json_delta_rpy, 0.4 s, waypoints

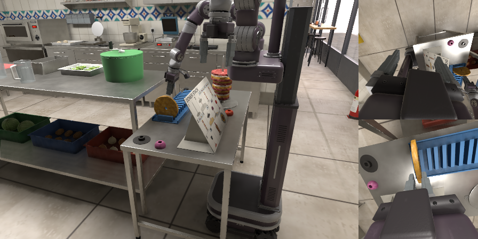R 488 49 891, 24 0 -97, 2 -100 0, 20. L 126 478 1168, 2 10 -99, 93 -36 -1, 94. Base. Camera -49 1300 1328, 33 -85 -41, -94 -35 -3

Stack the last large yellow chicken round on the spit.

{"right": {"position": {"x": 11.8, "y": 2.2, "z": -40.9}}, "left": {"position": {"x": 0.2, "y": 0.1, "z": -0.1}}, "base": {"forward": 0.2, "left": 0.0, "turn_left": 0.0}}
